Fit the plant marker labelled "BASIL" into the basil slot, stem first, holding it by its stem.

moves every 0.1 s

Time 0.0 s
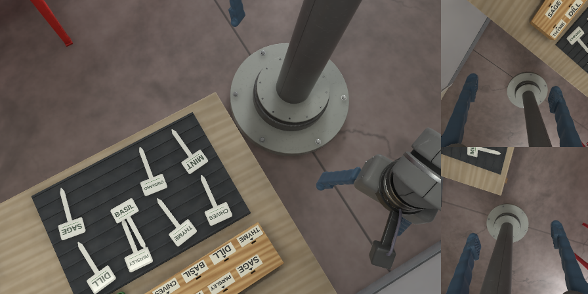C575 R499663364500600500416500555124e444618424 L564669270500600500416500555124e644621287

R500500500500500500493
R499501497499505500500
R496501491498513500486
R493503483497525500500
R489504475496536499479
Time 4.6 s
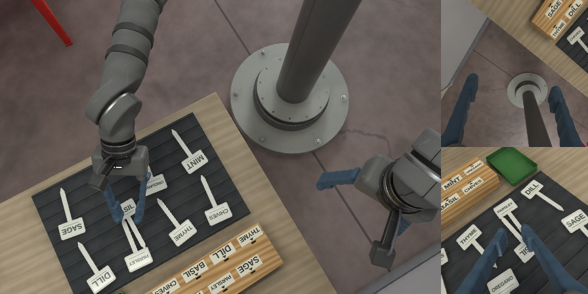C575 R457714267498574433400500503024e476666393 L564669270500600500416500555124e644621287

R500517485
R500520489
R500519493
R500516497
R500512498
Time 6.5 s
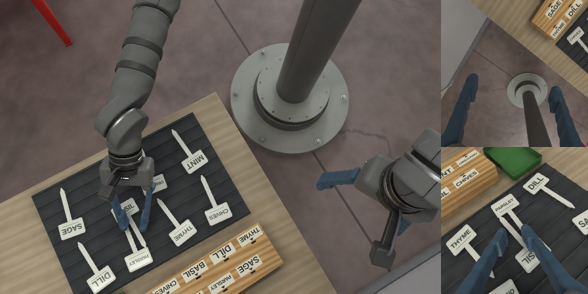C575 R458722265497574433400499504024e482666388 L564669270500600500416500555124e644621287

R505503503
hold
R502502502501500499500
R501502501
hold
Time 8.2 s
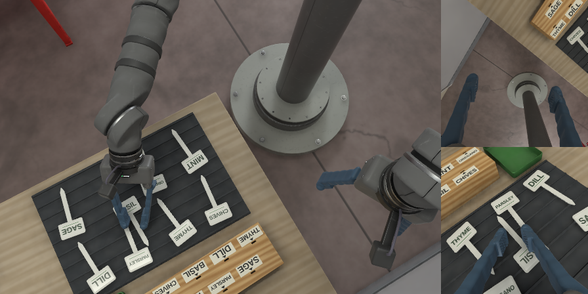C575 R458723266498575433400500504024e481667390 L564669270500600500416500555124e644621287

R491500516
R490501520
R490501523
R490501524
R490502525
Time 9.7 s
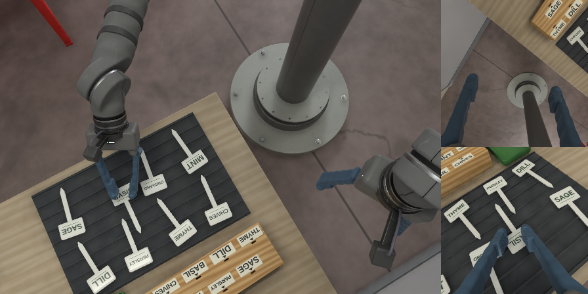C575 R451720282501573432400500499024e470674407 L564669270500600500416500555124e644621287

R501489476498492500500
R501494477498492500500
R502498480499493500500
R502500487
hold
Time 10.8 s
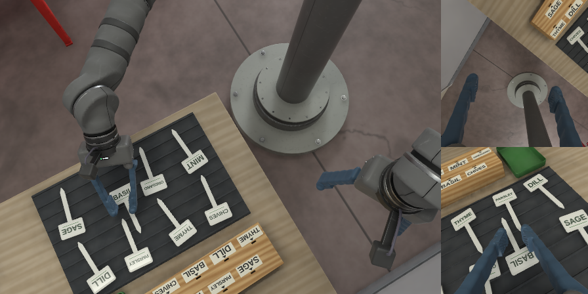C575 R453718273511572431401500485024e474667396 L564669270500600500416500555124e644621287

R507508497497487499500
R505510498498489499500
R504510499498492499500
R502510500
R501509500
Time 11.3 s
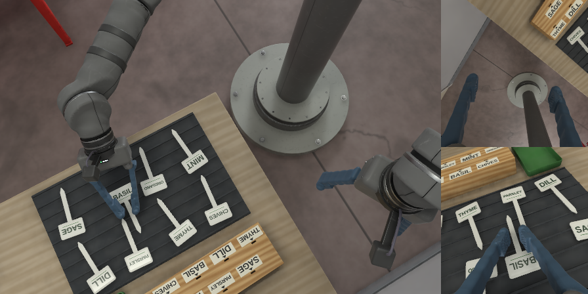C575 R455722272521569431404500471016e477664392 L564669270500600500416500555124e644621287

R500508500
R500507500
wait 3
R500501500
R500501500501500500492
R500500500
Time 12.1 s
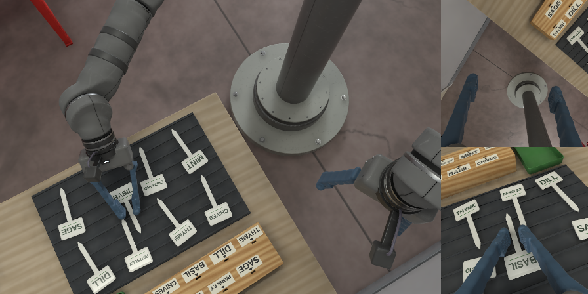C575 R455724272521569431404500471016e478664391 L564669270500600500416500555124e644621287

hold
hold
hold
hold
hold
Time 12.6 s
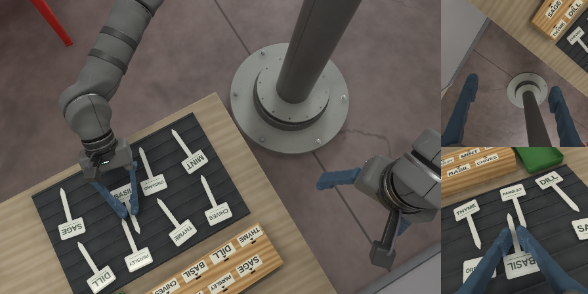C575 R455724272521569431404500471008e478663390 L564669270500600500416500555124e644621287

hold
hold
R500501500500500500505
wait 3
R500501500500500500505
R500500500500500500497
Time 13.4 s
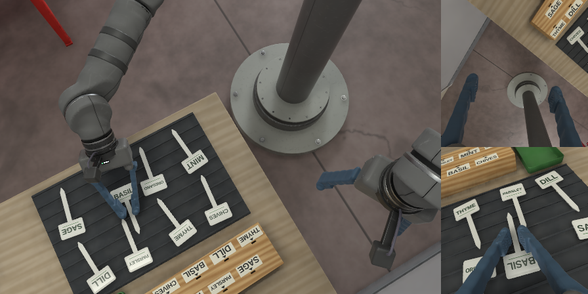C575 R455724272521570431404500471012e478663390 L564669270500600500416500555124e644621287

hold
hold
hold
R500500500500500500497
hold
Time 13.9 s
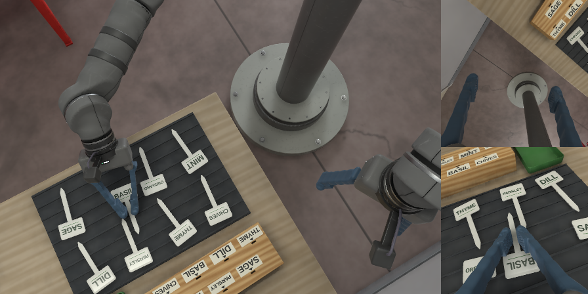C575 R455723272521569431404500471006e478663390 L564669270500600500416500555124e644621287

hold
hold
hold
R499503503
R498503505
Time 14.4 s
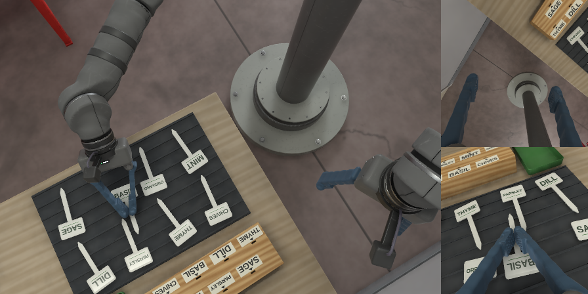C575 R455723272521569431404500471000e477663390 L564669270500600500416500555124e644621287

R497504508
R496504509500500500508
R496504509
R497504508
hold
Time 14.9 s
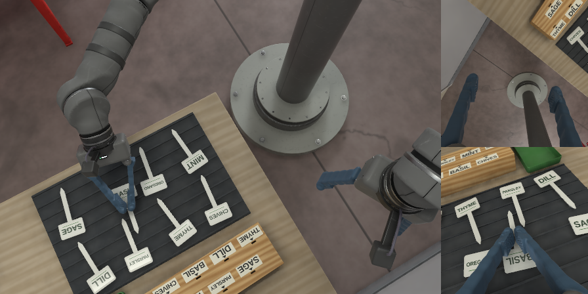C575 R454723274521569431404500471001e475666394 L564669270500600500416500555124e644621287

hold
hold
R500500500500500500500
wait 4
R500500500500500500507
hold
hold
hold
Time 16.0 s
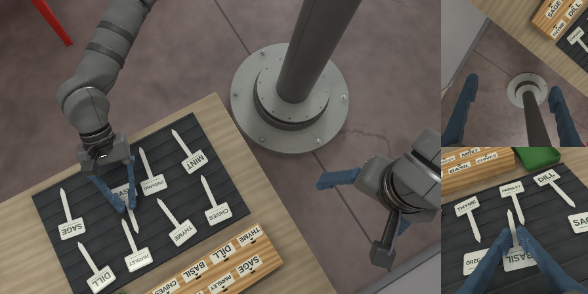C575 R453723275521569431404500471012e475666395 L564669270500600500416500555124e644621287

hold
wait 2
R501500497501499500500
R502500494502498501500
R503500491503497501500
R505502490502498501500
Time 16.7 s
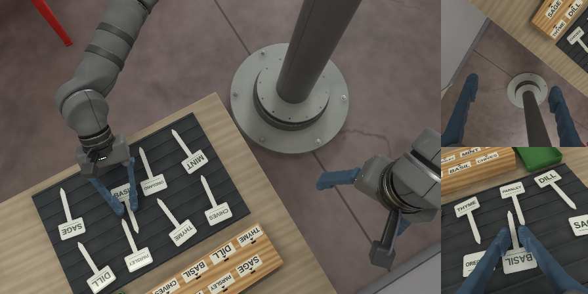C575 R454723274522570432405500469014e476663392 L564669270500600500416500555124e644621287

R504504492
R502506495
R501505498
hold
hold
R500504500500500500493
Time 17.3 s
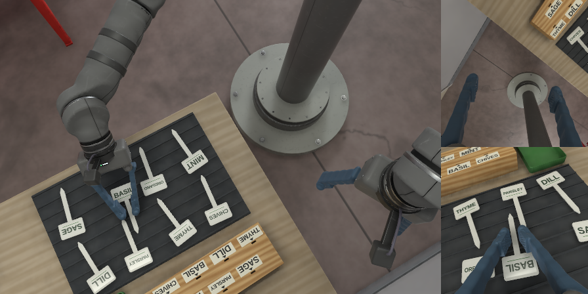C575 R455724272522571433405500469013e479659387 L564669270500600500416500555124e644621287

R500504500500500500493
R501504500500500500493
hold
hold
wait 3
R500500500
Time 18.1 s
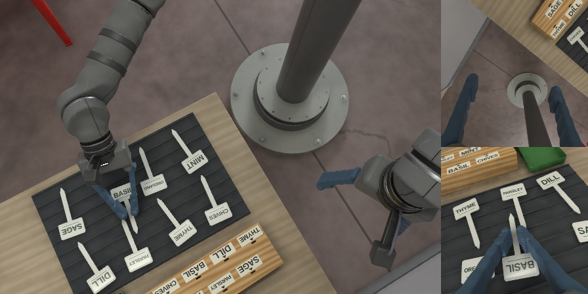C575 R455724272522571433405500469008e479659387 L564669270500600500416500555124e644621287

R500497500
R500493500
R501489501
R504487505
R509487510500499500500
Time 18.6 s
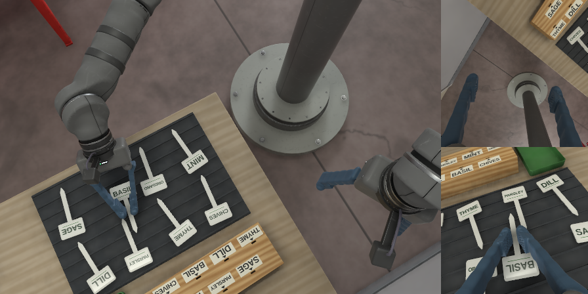C575 R455721272522571433405500469008e477661389 L564669270500600500416500555124e644621287

R517488517500497500500
R523491523500495500500
R528495527500495499500
R530498529500495499500
R530500530500495499500
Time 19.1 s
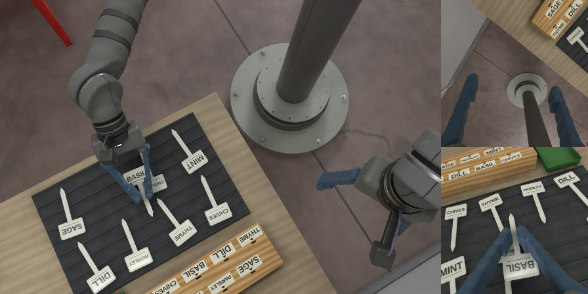C575 R465718281525571434407500464008e470670403 L564669270500600500416500555124e644621287

R530501530500494499500
R530503530500494499500
R529504529500494499500
R525506525500495499500
R520508520500496500500
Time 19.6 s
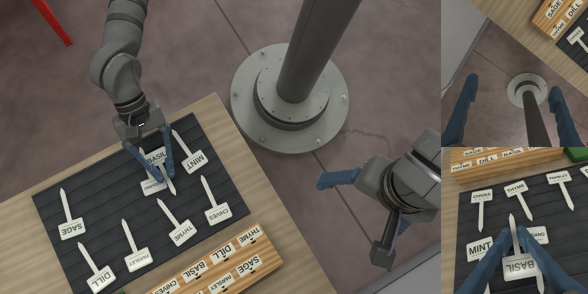C575 R476719292530571436409500458008e467677416 L564669270500600500416500555124e644621287

R514510513
R508511508
R504510504
R502509502
hold
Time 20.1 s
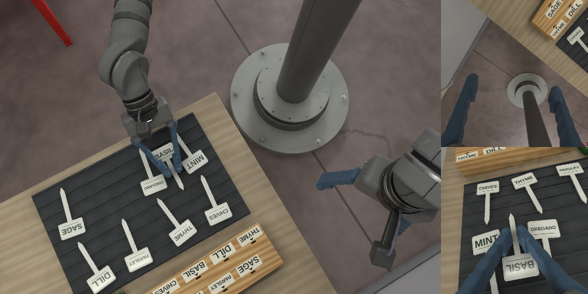C575 R479723295531571437410500456008e467680420 L564669270500600500416500555124e644621287

R500503500
hold
hold
R500501500
R500502500500500500506
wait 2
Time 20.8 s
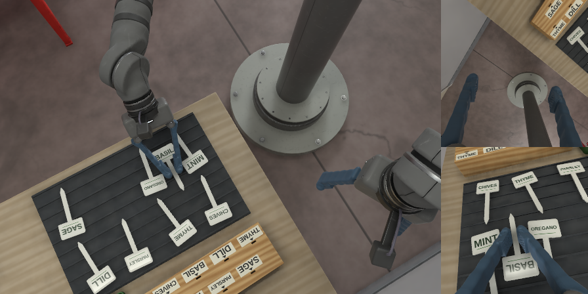C575 R479724295531571436410500456009e468680420 L564669270500600500416500555124e644621287

hold
R500501500501500500500
R500499499504500502500
R502496497508499504500
R504495494513499507500
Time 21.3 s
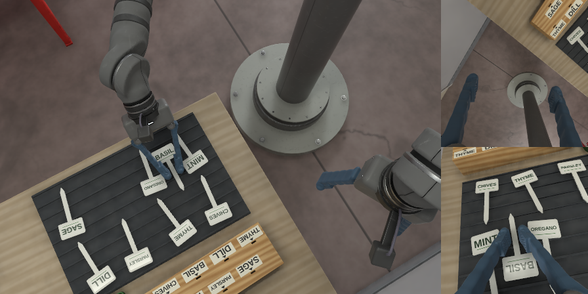C575 R479724295530574440410500456014e467679418 L564669270500600500416500555124e644621287

R506495491518498509500
R506497489522498511500
R506499488523498512500
R506500488523498512500
R506501489523498512500
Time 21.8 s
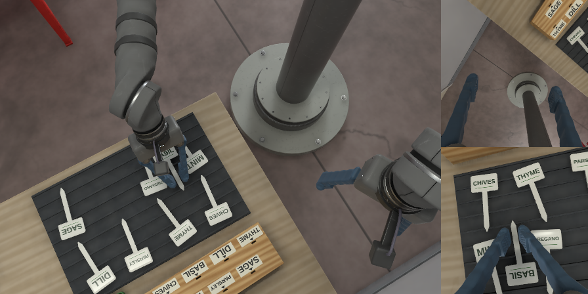C575 R481723290519592465412501453014e470665399 L564669270500600500416500555124e644621287

R505502490520499511500
R504504492516499510500
R502506496510500507500
R500507498
R500508500
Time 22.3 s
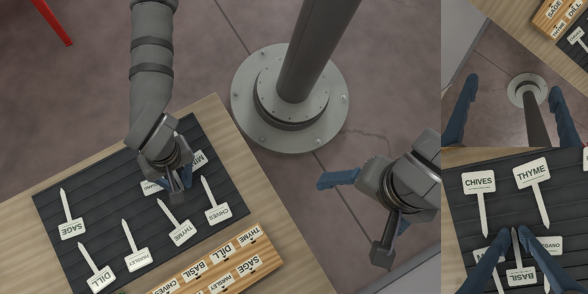C575 R483725288510598482412500452014e481654383 L564669270500600500416500555124e644621287

R500507500
hold
R500505500
hold
hold
hold
R500505500500500500493
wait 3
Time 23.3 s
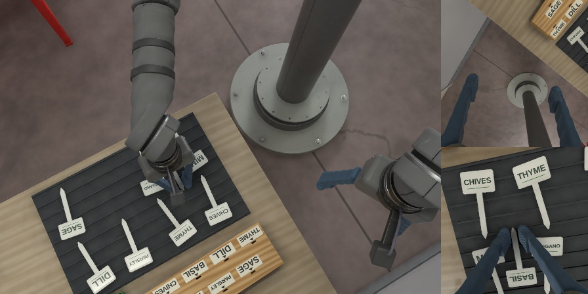C575 R483726288510598482412500452014e482654382 L564669270500600500416500555124e644621287

hold
hold
hold
R500504500500500500497
R500504500500500499505
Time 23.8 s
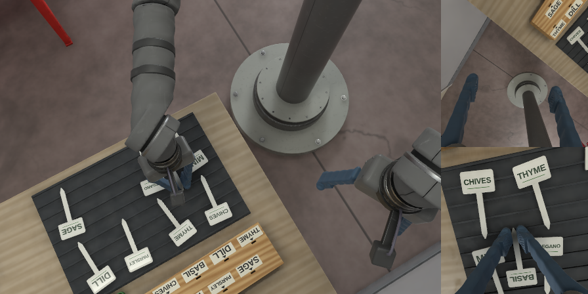C575 R483726288510598482412500452008e482654382 L564669270500600500416500555124e644621287

hold
hold
hold
hold
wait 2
R500500500 L496502502503497502488
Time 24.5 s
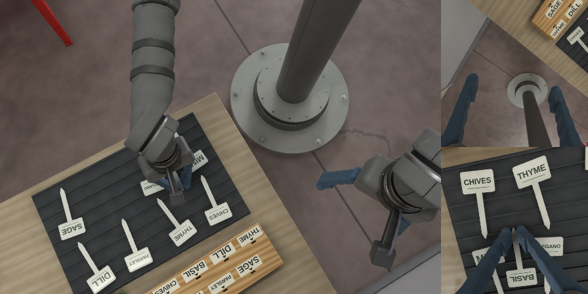C575 R483726288510598482412501452008e482654382 L564669270500600500416500555124e644621287

R500497500499499500500 L491503505506493504476
R500493499499498500500 L485505509511487508500
R500489499498495501500 L480507512515483510464
R500485499496490501500 L477508514519478512500
R500483499493483502500 L475509514522475514486
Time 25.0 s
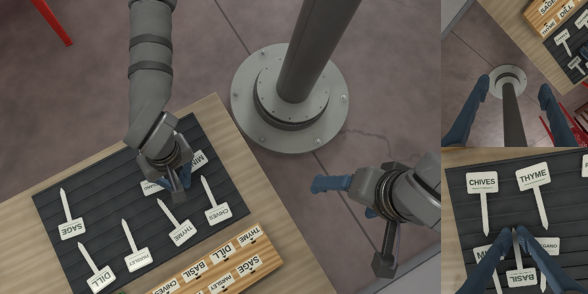C575 R483722287510597480415498447008e480653383 L557671274487598516408482535083e644623287

R501482499490476504500 L473508514523473514500
R502481498487469506500 L473509513524472514487
R502481497484464508500 L472509512524472513500
R502480497482460509500 L472509510524471513487
R502480496481459511500 L471509509524471512500
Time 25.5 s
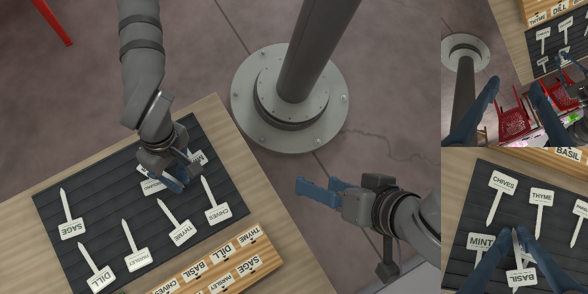C575 R483715286513593467448478418008e471653391 L546675279461584536408462490052e647630288

R503481495481458513500 L471508507524471512488
R504482495480459515500 L471509506525470511500
R504484495480459516500e486507520 L471509504525470511487
R505485494479460518500 L471509503525470510500
R505485494479461519500 L471510502525470510487
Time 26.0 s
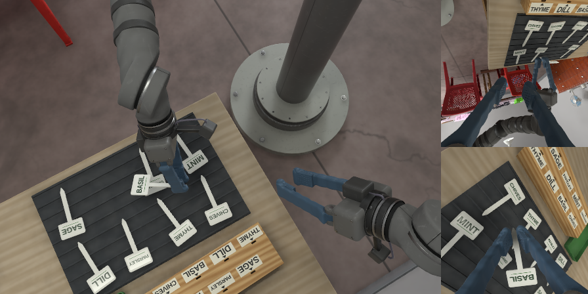C575 R485708284516585451506449414008e464655399 L534679282434564540428462442023e652638291

R506486493479463521500 L472510500525470510500
R506486492479464522500 L472510499525470510500
R507488491478464524500 L472510497525470510500
R508489490478465525500 L472511496525470509500
R508490490478466526500 L473511494525470509500
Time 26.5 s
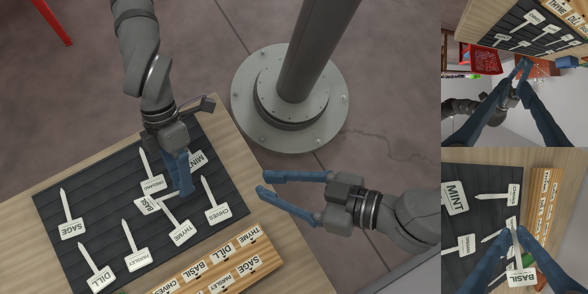C575 R487703281519575436560440448008e461656404 L523683281414542527462482409017e656645294

R509492490478468527500 L473511493525469509500
R510493489477469529500 L473511492524469509500
R510495488477470530500 L474511491524469509500
R510496488477471531500 L474511490522471509500
R510498488477473531500 L475511490521474509500
